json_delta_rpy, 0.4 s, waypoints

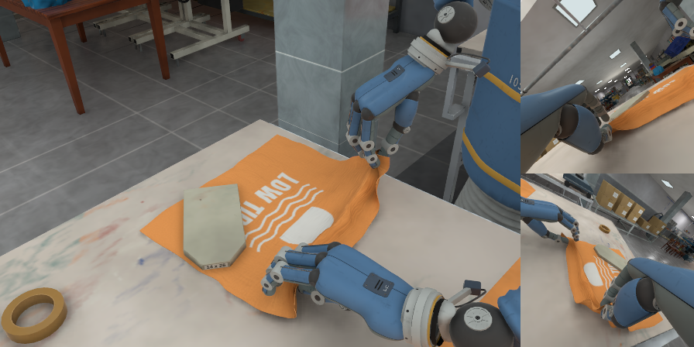R 587 167 116, 0 0 -100, 100 -4 0, 0, tips 27 73 196, 37 93 200, 7 88 198, -22 83 193. L 843 442 26, 45 -46 -77, -53 55 -64, 21, tips 35 -91 185, 37 -138 200, 7 -138 199, -22 -139 194. Camera 1019 1027 737, -14 -81 -58, -98 21 -6

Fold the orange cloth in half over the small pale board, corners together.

{"right": {"position": {"x": 0.0, "y": 0.1, "z": 0.0}, "thumb": {"thumb_x": 2.1, "thumb_y": 23.4, "thumb_z": -9.8}, "index": {"index_x": -0.7, "index_y": -18.0, "index_z": -6.3}, "middle": {"middle_x": 0.5, "middle_y": -5.0, "middle_z": -2.4}, "ring": {"ring_x": 0.0, "ring_y": -0.1, "ring_z": 0.0}}, "left": {"position": {"x": -0.1, "y": 0.2, "z": 0.0}, "thumb": {"thumb_x": 0.0, "thumb_y": -0.2, "thumb_z": -0.1}, "index": {"index_x": -0.1, "index_y": -0.3, "index_z": 0.0}, "middle": {"middle_x": 0.0, "middle_y": -0.1, "middle_z": 0.0}, "ring": {"ring_x": -0.1, "ring_y": 0.4, "ring_z": 0.0}}}
